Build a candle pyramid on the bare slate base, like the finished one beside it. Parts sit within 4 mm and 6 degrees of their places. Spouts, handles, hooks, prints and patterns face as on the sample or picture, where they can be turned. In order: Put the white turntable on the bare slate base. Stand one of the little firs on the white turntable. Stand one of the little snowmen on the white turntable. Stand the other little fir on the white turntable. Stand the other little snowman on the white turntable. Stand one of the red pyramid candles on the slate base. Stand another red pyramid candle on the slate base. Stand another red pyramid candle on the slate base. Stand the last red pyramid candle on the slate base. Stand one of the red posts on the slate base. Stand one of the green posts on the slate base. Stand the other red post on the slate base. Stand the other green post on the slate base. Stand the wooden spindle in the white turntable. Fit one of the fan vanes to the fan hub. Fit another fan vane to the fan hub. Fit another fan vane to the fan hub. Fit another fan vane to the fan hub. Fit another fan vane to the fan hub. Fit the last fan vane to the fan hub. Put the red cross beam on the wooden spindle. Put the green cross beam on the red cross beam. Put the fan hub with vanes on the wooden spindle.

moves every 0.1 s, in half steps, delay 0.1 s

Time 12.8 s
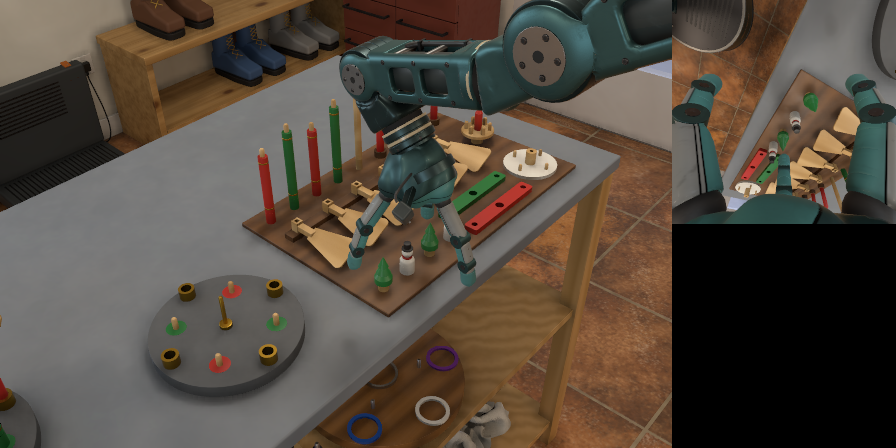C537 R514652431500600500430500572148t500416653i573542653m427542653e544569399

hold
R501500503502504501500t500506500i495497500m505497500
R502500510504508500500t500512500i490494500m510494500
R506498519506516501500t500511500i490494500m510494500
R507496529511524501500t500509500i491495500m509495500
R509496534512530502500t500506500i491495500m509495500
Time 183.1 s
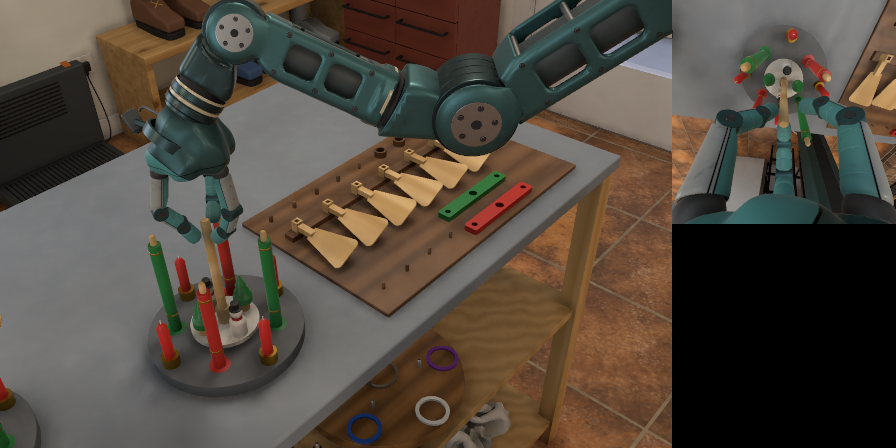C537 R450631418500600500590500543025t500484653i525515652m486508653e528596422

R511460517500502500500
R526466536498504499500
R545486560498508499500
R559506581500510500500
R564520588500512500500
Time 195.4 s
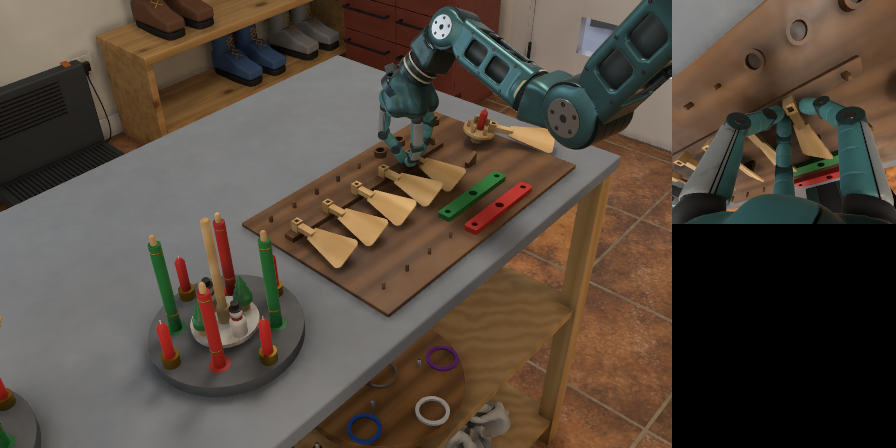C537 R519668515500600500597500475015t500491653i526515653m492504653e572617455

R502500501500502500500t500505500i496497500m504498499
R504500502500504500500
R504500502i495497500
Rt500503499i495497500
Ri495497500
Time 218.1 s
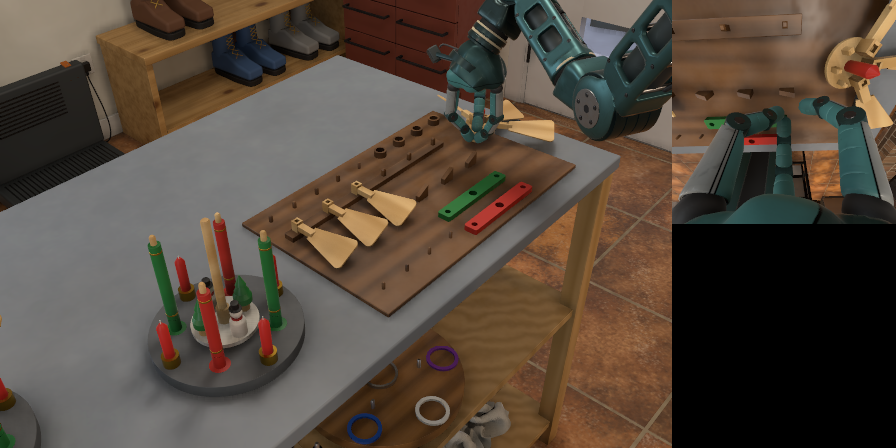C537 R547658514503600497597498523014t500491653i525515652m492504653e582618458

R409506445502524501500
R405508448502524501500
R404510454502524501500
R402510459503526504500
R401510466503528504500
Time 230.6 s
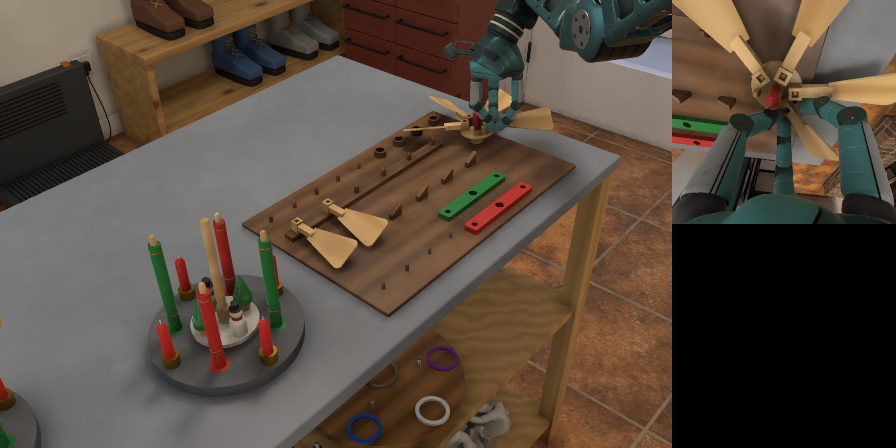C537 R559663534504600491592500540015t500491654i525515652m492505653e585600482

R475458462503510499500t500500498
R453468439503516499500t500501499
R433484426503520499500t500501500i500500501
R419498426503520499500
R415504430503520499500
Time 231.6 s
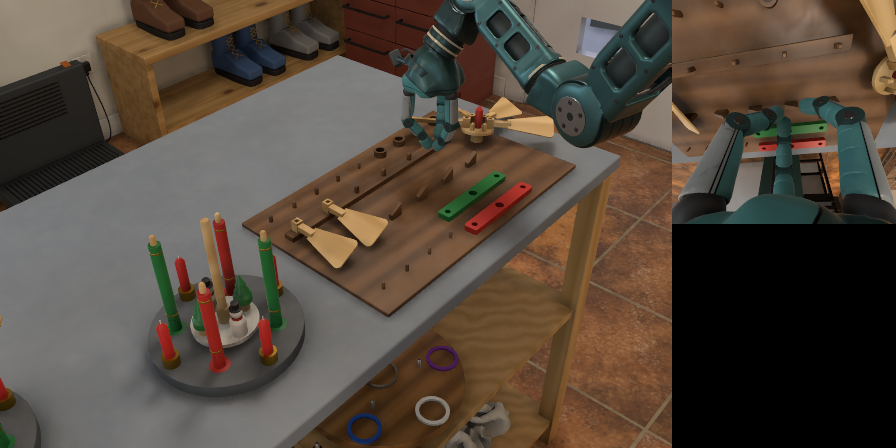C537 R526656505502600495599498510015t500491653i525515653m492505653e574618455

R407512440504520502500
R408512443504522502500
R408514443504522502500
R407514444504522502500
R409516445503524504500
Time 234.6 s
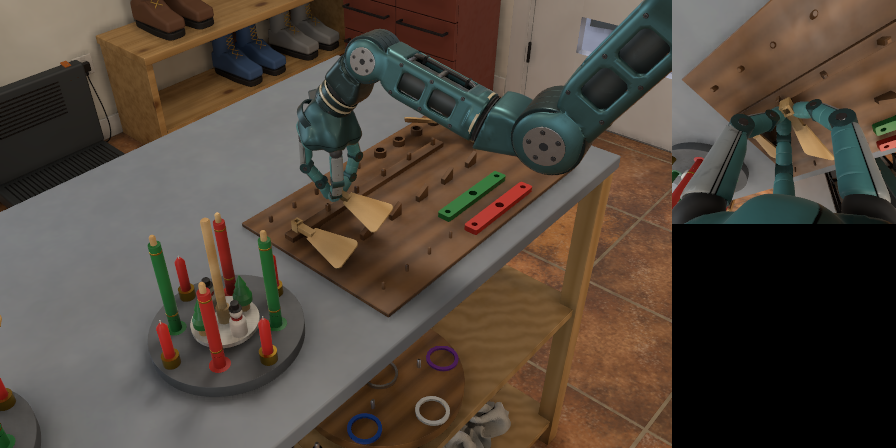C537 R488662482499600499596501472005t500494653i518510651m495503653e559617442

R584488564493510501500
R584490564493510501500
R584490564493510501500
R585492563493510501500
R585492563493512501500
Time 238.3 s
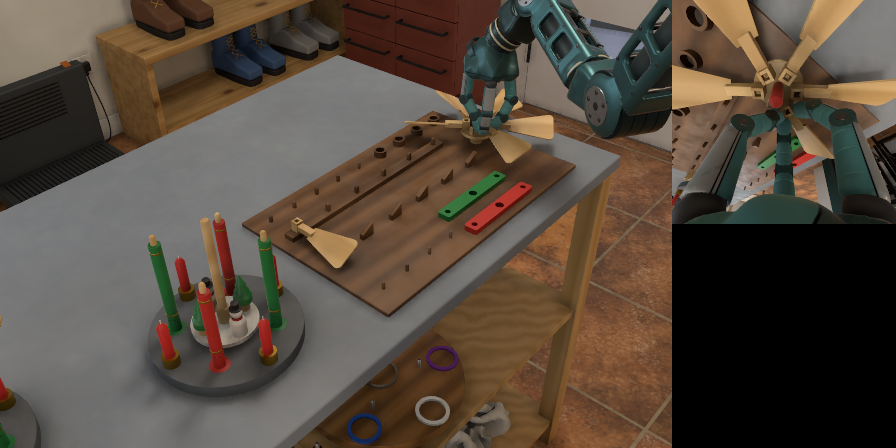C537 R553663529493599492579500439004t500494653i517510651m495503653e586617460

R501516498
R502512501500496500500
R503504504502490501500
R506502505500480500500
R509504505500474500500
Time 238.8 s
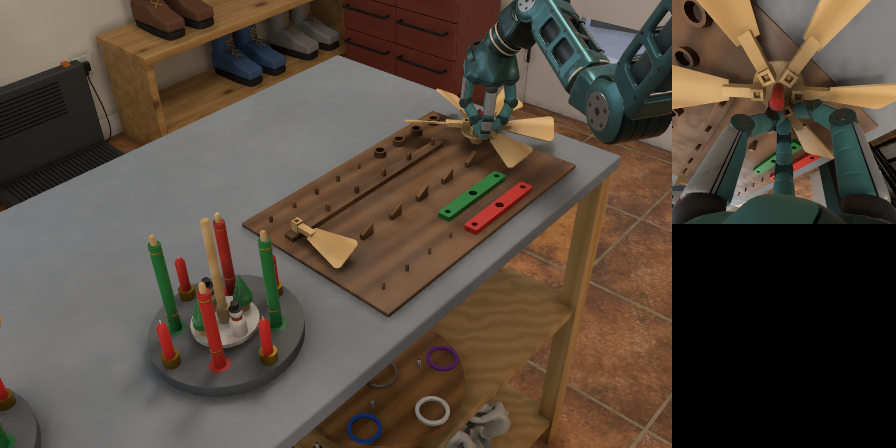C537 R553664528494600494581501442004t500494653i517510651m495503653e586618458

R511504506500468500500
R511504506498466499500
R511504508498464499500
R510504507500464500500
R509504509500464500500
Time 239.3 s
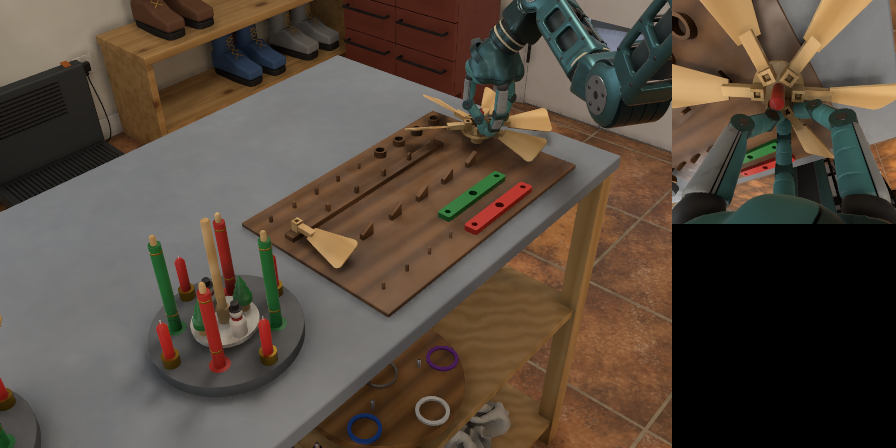C537 R556664530497600493596501470004t500494653i517510651m495503653e587615464

R507504508500464500500
R506504510500464500500
R506504510498464499500
R506504510498464499500
R506504510500464500500
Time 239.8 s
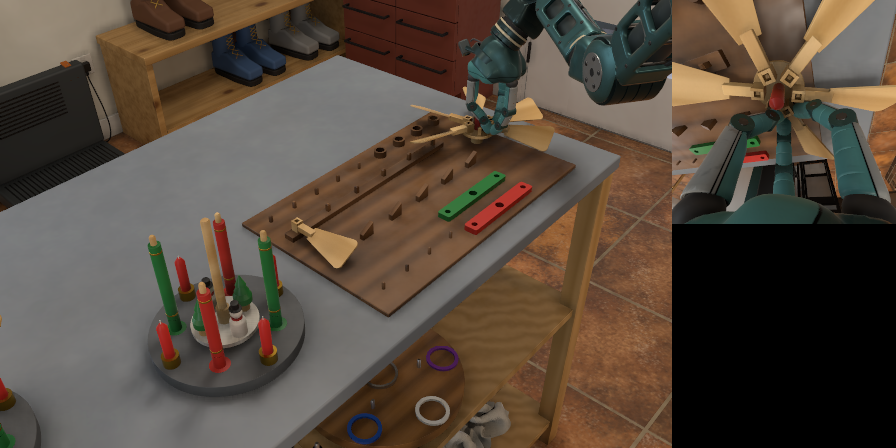C537 R558664531499600492600501499004t500494653i517510651m495503653e587611471

R505504512500464500500
R503504511500466500500
R502504510500466500500
R502504510500468500500
R500504509498476499500
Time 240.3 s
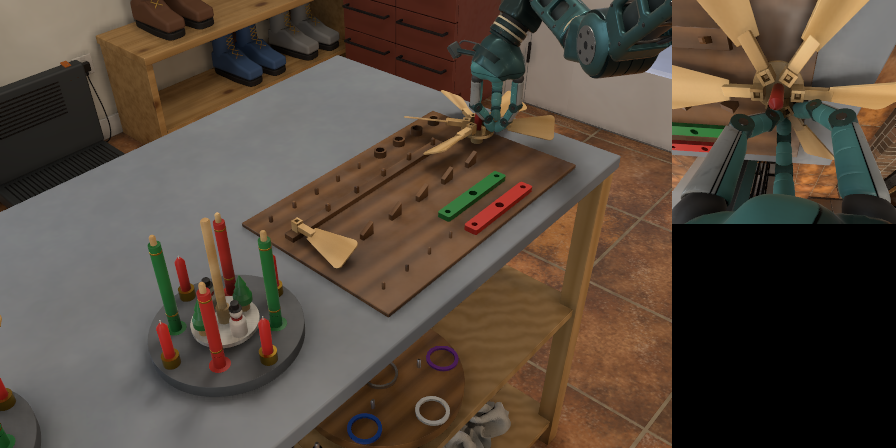C537 R560664533502600492594501534004t500494653i517510651m495503653e586604478

R499504506498484499500
R498504504500496500500
R499504502500504500500
R499508502500506500500
R497512501
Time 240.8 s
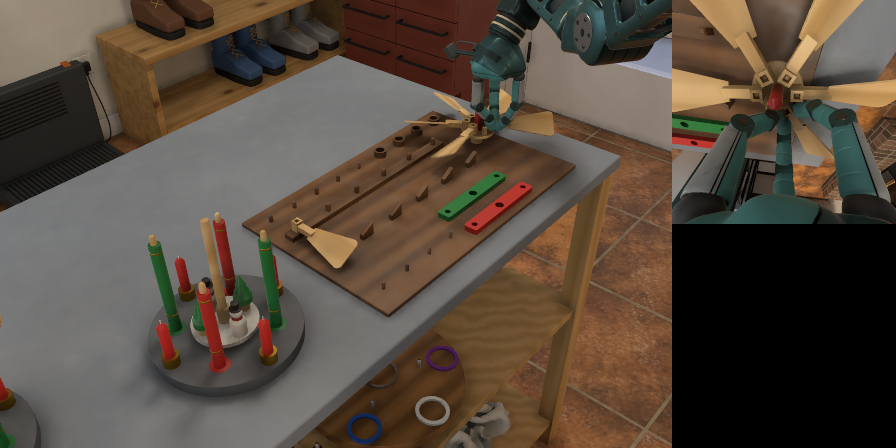C537 R560664534503600492592501540004t500494653i517510651m495503653e585601481

R498512499
R498512499497500501500
hold
R497510501498500499500
R497506501
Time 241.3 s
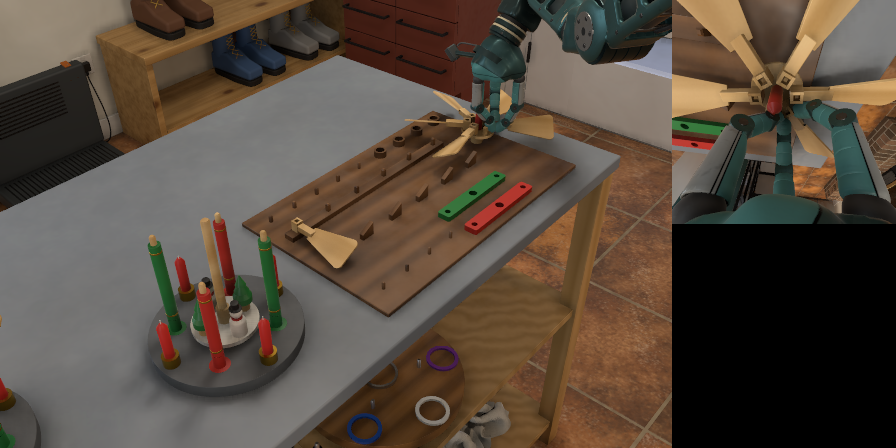C537 R560665534502600491592501539004t500494653i517510651m495503653e585601481

R497500501500500500500
R497498501
hold
hold
hold
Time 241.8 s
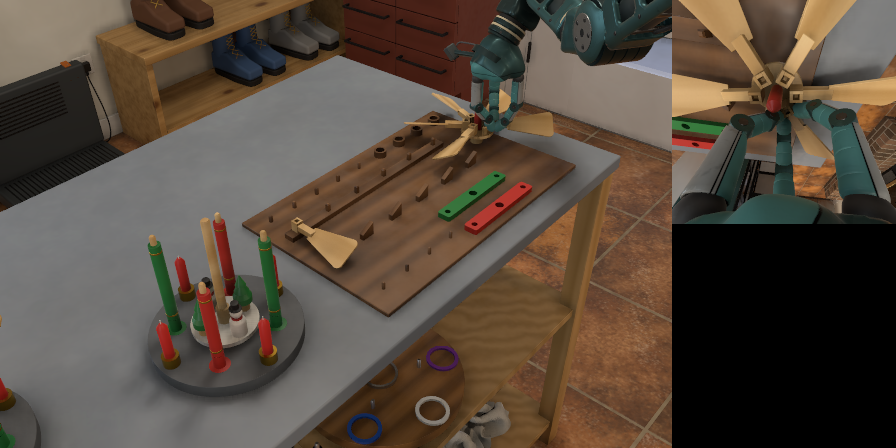C537 R560665534502600491592501539004t500494653i517510651m495503653e585601481

Rt500523485i476486485m527484477
Rt500498500i506504500m498501500
Ri507504499
Ri507504498
Ri507504498m500500499
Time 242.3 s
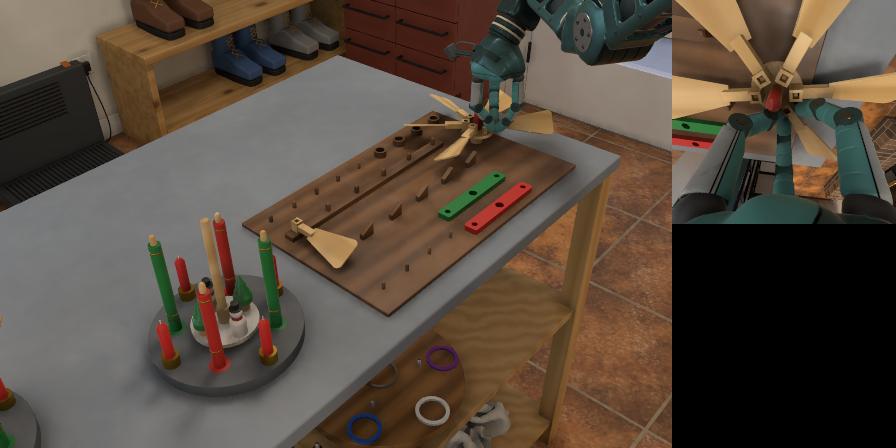C537 R560665534502600491592501539011t500492653i522513650m493504653e585601481

Rt500499499i504502501
Ri501501502
hold
Rt500499500
Ri499499500
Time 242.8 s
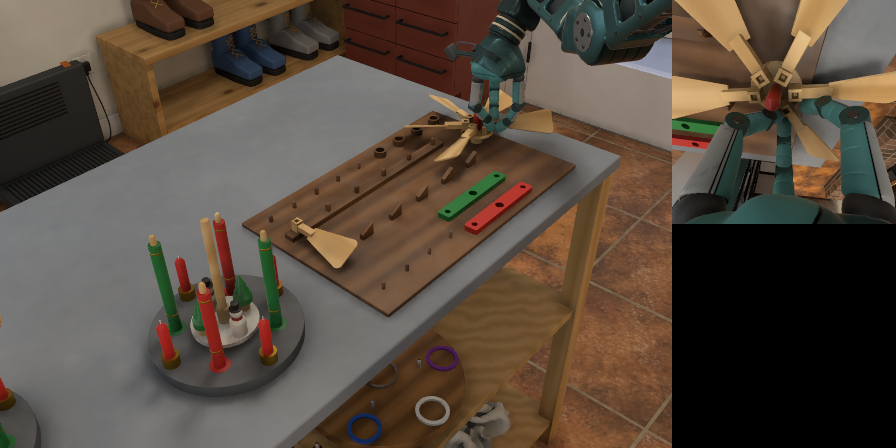C537 R560665534502600491592501539015t500492652i526515651m492504653e585601481

Rt500499501
hold
Rt500500502
hold
R497494501t500501502
R497480501t500500501
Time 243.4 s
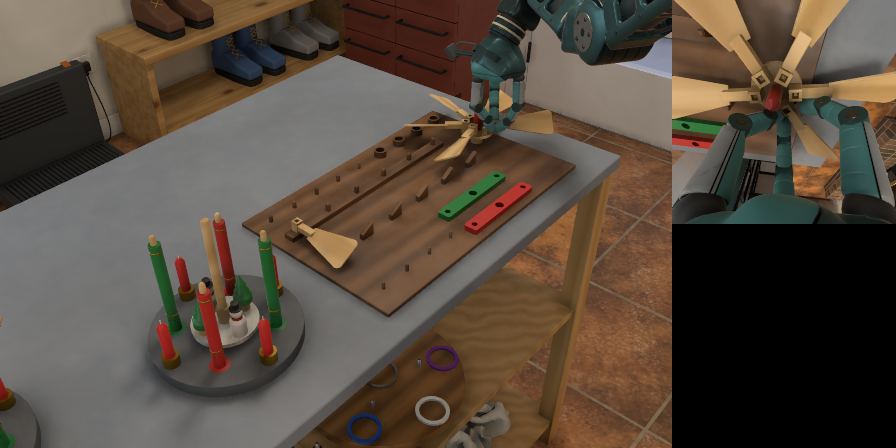C537 R560664534502600491592501539014t500492653i525515651m492505653e585601481

R495464497t500500499
R486448488500502500500t500500498i500500501
R469446473503508499500
R443460454503512499500i500500501
R423480439501516498500
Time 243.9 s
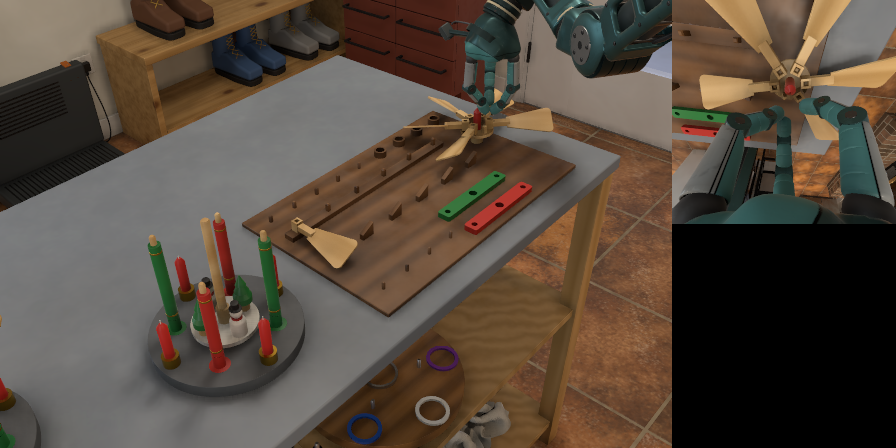C537 R555653530502600493593501536015t500491653i526515652m492504653e584604478

R417492434501516498500
R416500433502516501500
R416504436502516501500
R418506437502516501500
R417508434502516501500
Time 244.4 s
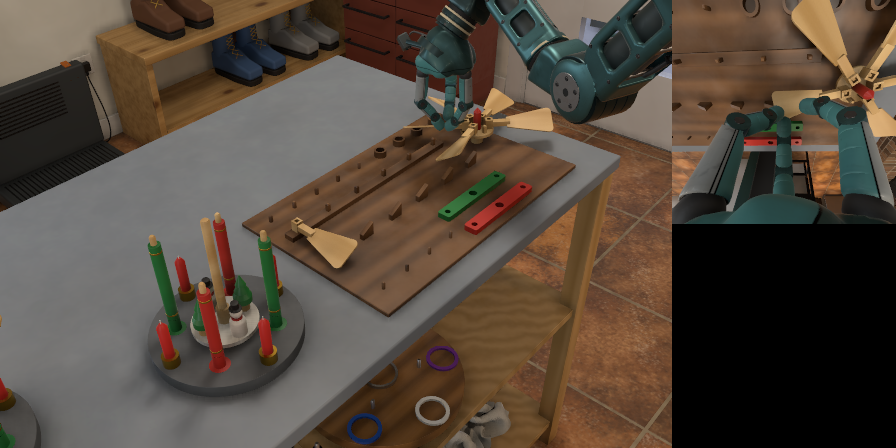C537 R532652513502600494598499522015t500491653i526515652m492504653e576613464

R416512433502516501500
R416512436503516499500
R418512437504516500500
R418514437504516502500
R417514434501516503500
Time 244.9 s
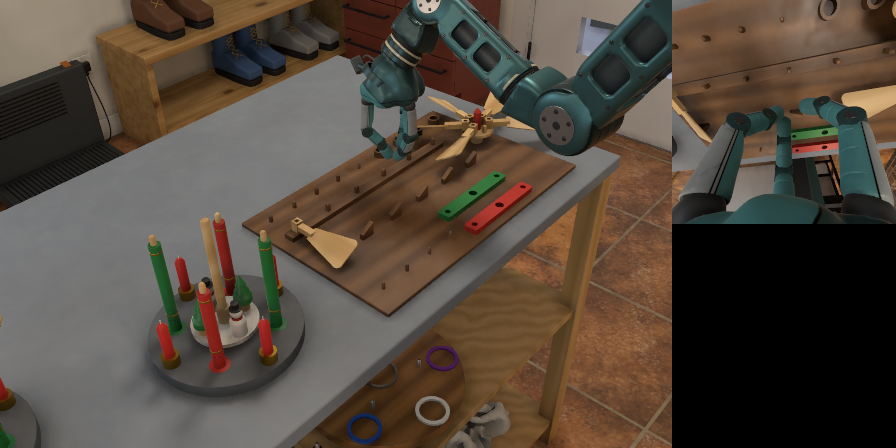C537 R511655497502600497600498508015t500491653i526515652m492504653e568617452

R417514434502516501500
R418516437504518502500
R418516437504518502500
R418516437502518501500
R418518437502520501500
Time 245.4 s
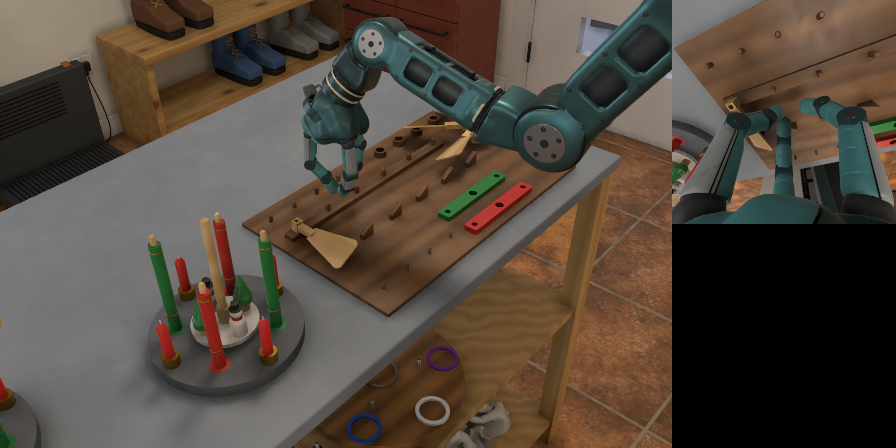C537 R487659478501600499600499490015t500491653i526515652m492504653e559617443

R427520441502520501500
R443522454504514502500
R461526471501510503500
R484530487
R496526498
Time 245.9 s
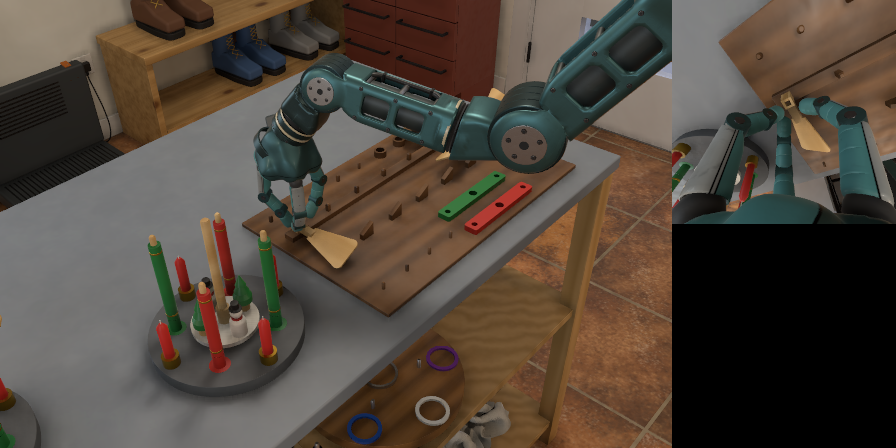C537 R471666466500600500597499477015t500491653i526515652m492504653e549613438

R502514501
hold
hold
hold
R500500500
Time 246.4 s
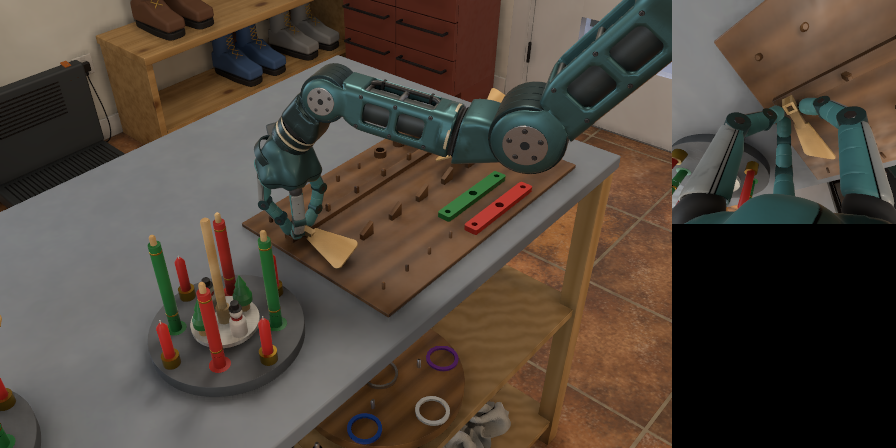C537 R471668466500600500597500477015t500491653i526515652m492504653e549613438

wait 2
R502500501t500502500m502499500
R504500502t500505500i497498501m504498500
R504500502
Ri496498500
Ri495497500
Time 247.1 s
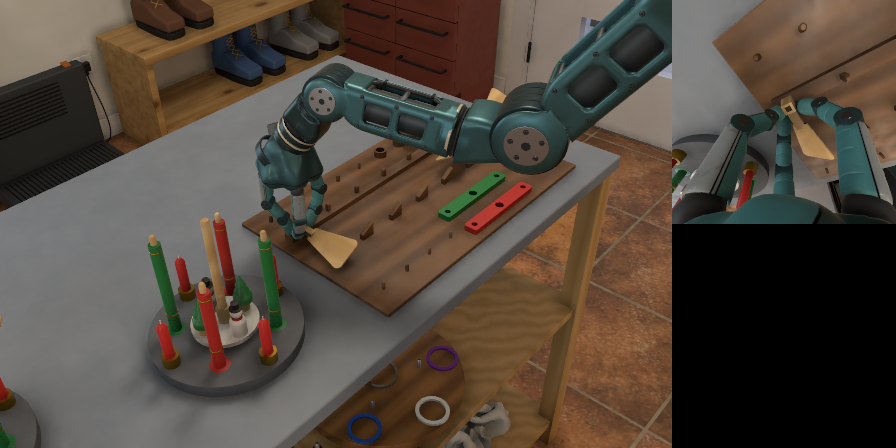C537 R471668467500600500597500477012t500493654i523513653m493504654e550613438

Ri495497499
hold
Rt500509495i493496497m510494494
Rt500519489i481489489m522487484
R500496500t500527481i471483480m532482472
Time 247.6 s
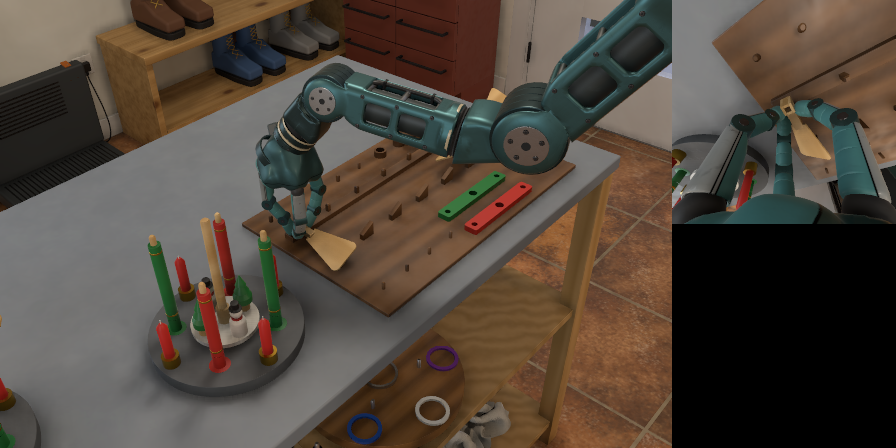C537 R472668467500600500597500477009t500493654i520512653m493504654e550613438

R500482500t500529480i469482478m534481469
R504468502i471483480m533481470
R522464518500502500500
R546468538498504499500
R567476553496506500500
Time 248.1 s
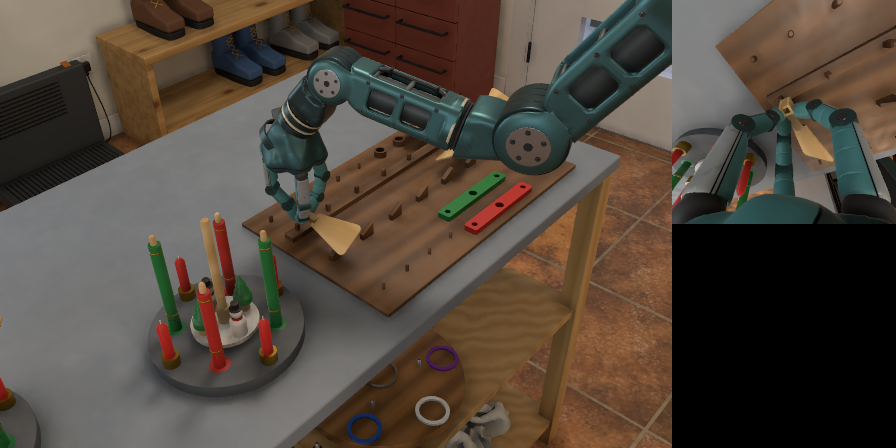C537 R475662469500600500597500476004t500495653i517510651m495503653e551614438

R581480565494508499500
R586484568494510499500
R584486569494510499500
R584488569494510499500
R584488567495510497500
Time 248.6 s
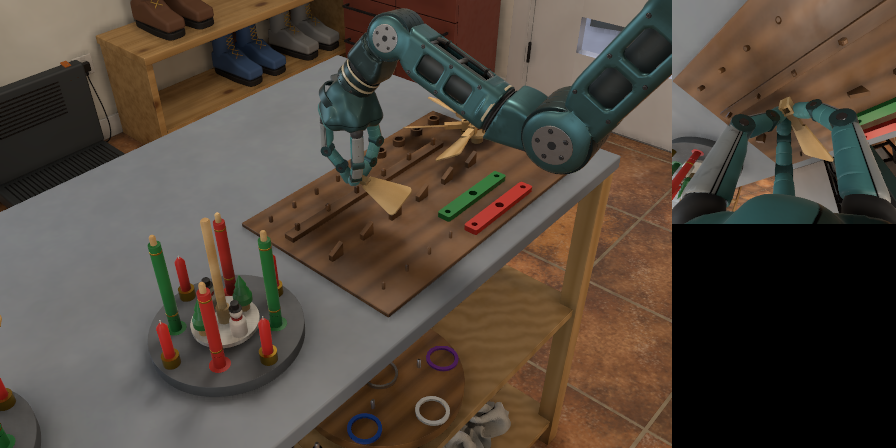C537 R496657486499600494595499468004t500495653i517510651m495503653e562618444

R586488568495512497500
R585488570495512497500
R584490569495512497500
R584490569495512497500
R584492569493514496500
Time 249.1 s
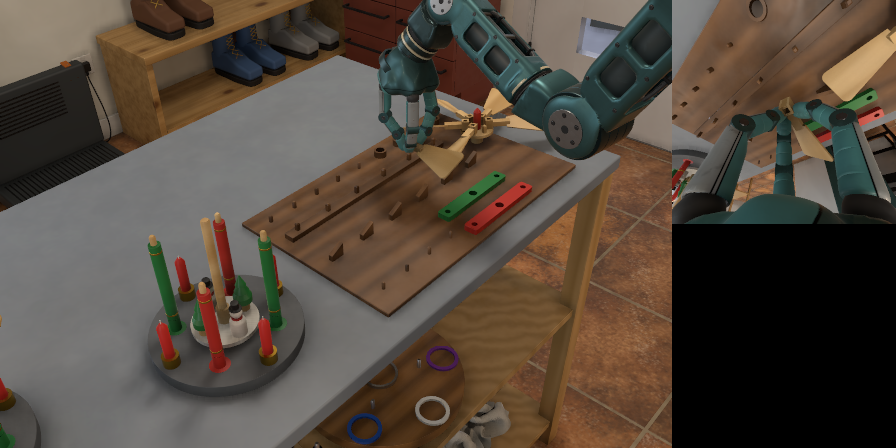C537 R520654505500599489591496458004t500495653i517510651m495503653e571618452

R584494569493514496500
R586496568495512497500
R586498568495512497500
R581504565495512497500
R572510561496510498500
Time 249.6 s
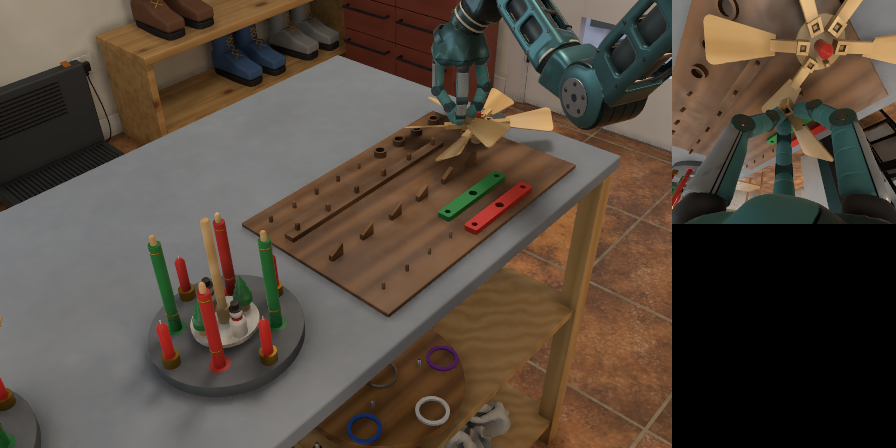C537 R543653523500598483585491448004t500495653i517510651m495503653e578614463

R550518542498506499500
R529522522498504499500
R511518508
R501510503
hold
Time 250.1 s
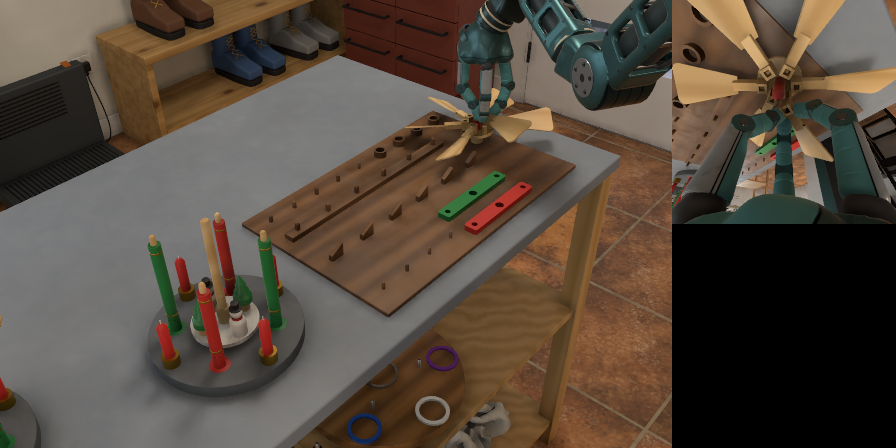C537 R553657531500598480582489444004t500495653i517510651m495503653e583611469

R500502500
hold
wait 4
R501502498504498502500
R503506495507492504500
R506508492511490506500
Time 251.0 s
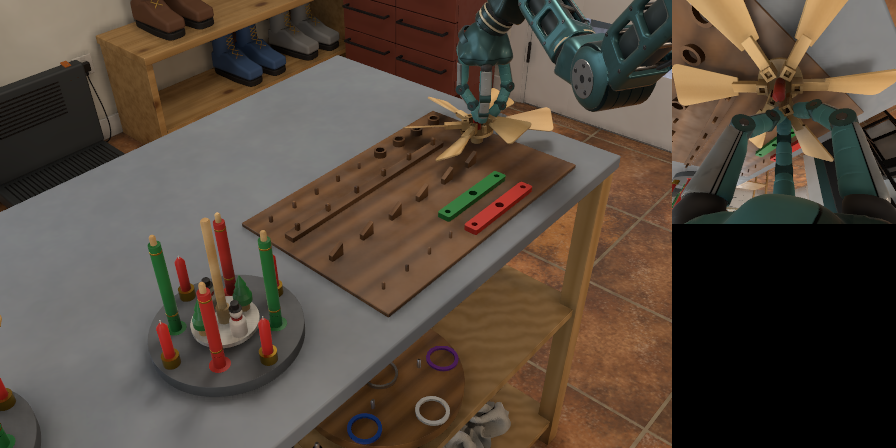C537 R553658531499598482582490444004t500495653i517510651m495503653e583612468

R506506492511488508500
R505506494508490506500
R504506497
R501508498502500501500
R500510500
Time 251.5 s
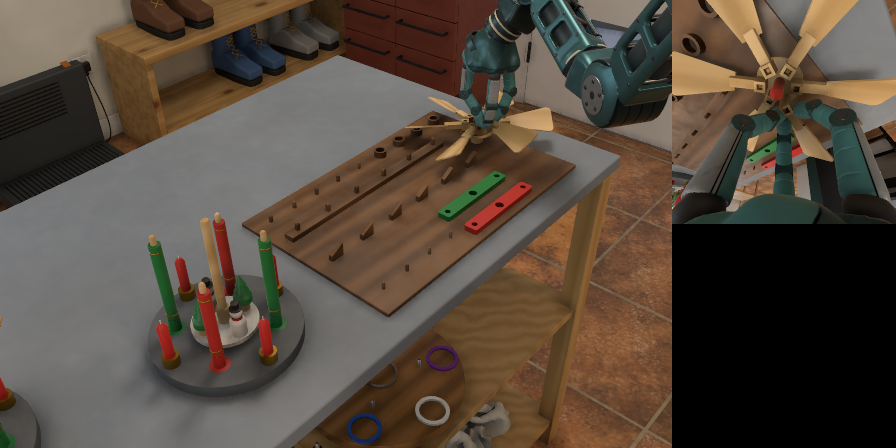C537 R554660529496599489587498451004t500495653i517510651m495503653e586615464

R501510498502500501500
R501510498503500504500
R502512496504500505500
R504512497504500505500
R503510499
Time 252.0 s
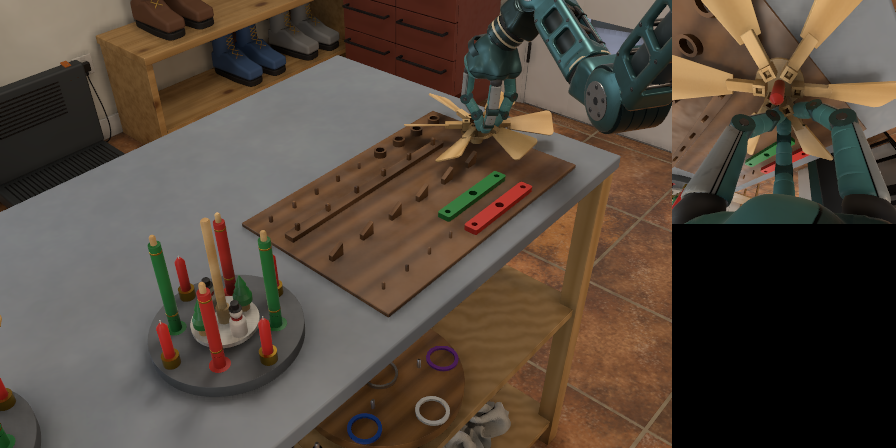C537 R554662529494599492587501451004t500495653i517510651m495503653e586617461

R500510500
R500508500500500500500
R500504500t500528481
R500502500
hold
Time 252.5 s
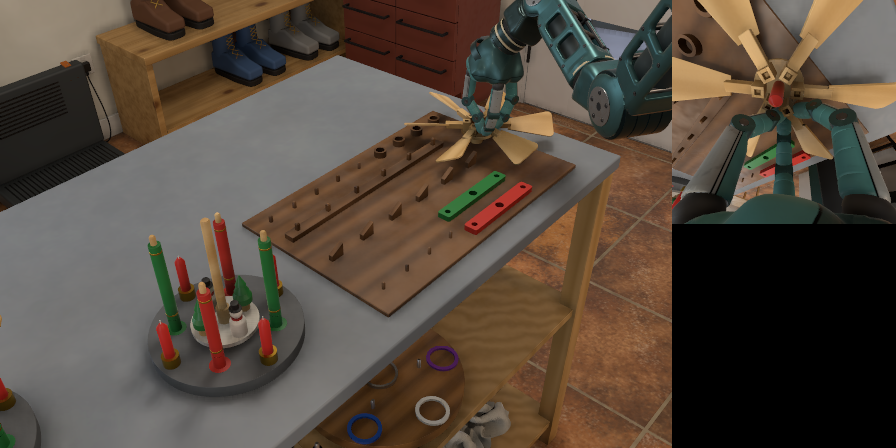C537 R554663529492599494587504451004t500495653i517510651m495503653e587618460

hold
hold
Rt500497499i503502498m500500498
Ri507504498m498501499
hold
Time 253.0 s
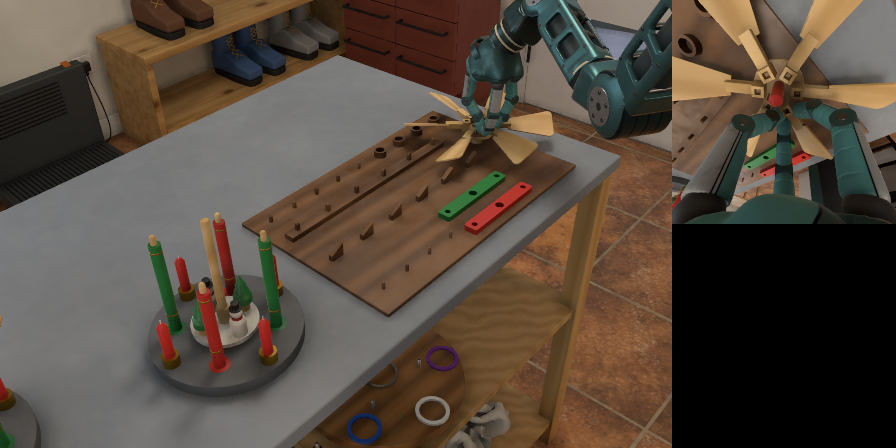C537 R554663529492599493587503451005t500494653i518510651m494503653e587618460

Ri508505499
Rt500499501i505503501
Ri502501502m501500500
Rt500499502
Ri498499501
Rt500498501
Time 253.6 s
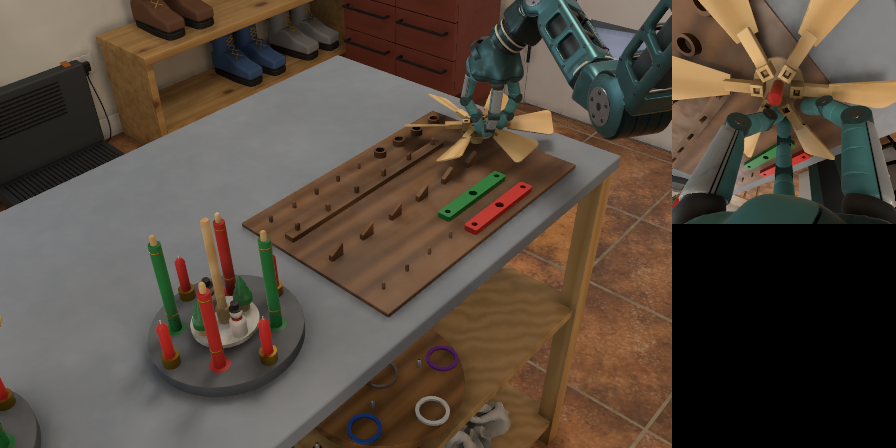C537 R554663528492599493587503451015t500492653i526515650m492505653e587618460

hold
Rt500498500
Rt500498499
R499500502
R499490502t500498499
R500480500t500499500
R500484500t500500501
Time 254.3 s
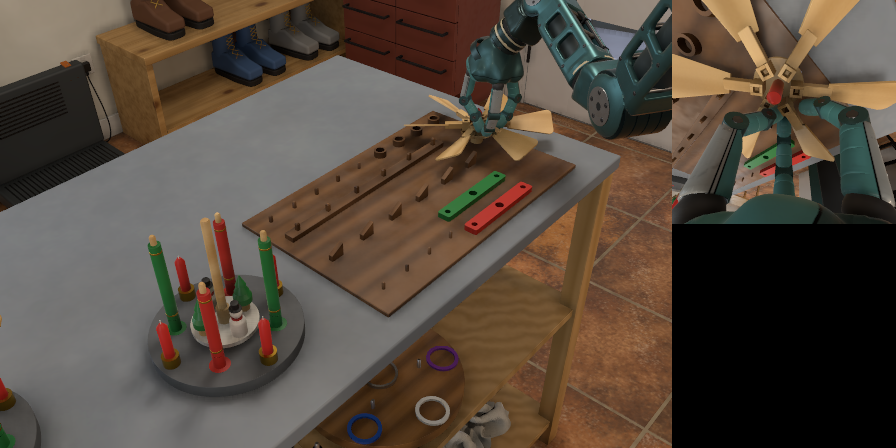C537 R554662529492599493587503451015t500490652i525515650m492504653e587617460

Rt500502501
Ri500500501
hold
R500498500t500491500i490494502m492504500
R500486500t500486500i495497501m487507500
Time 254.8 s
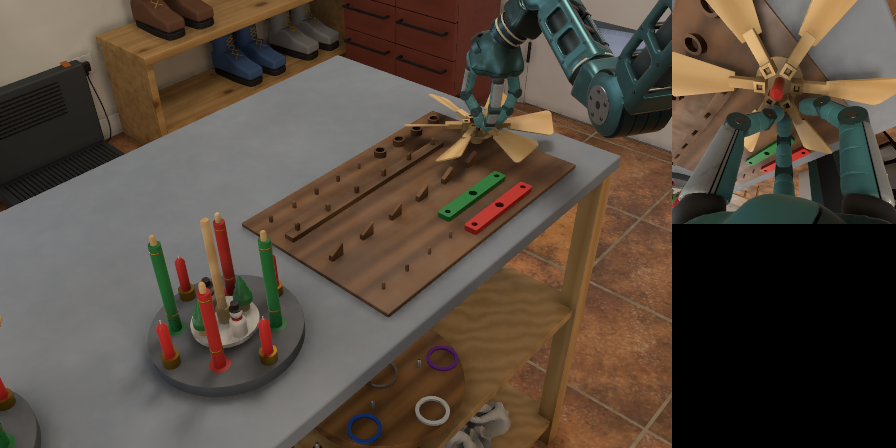C537 R554660529492599493587503451015t500491653i525515651m492504653e587617460

R500476500t500486500i497498501m487507500
R500472500
R500474500500498500500
R498482508503486499500
R496494516505474498500
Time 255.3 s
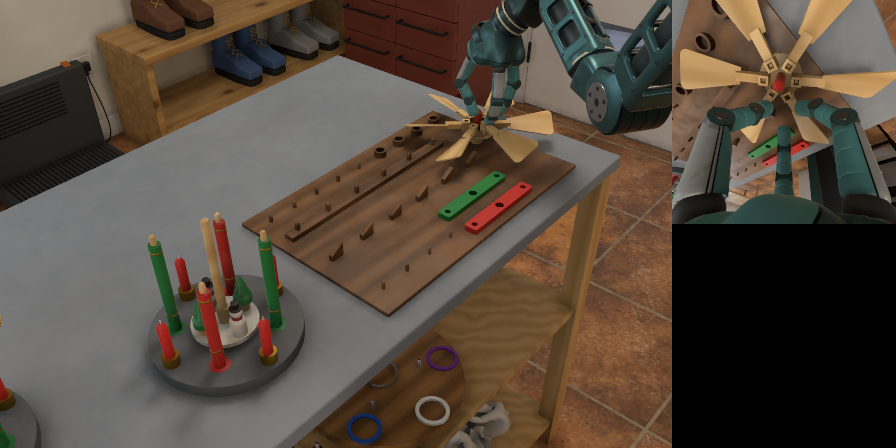C537 R554655529492599493587503451031t500476653i520512653m479512652e587617462

R495500518506468497500
R495500518506466497500
R493500517506466497500
R493500517505468496500
R493504517505468496500
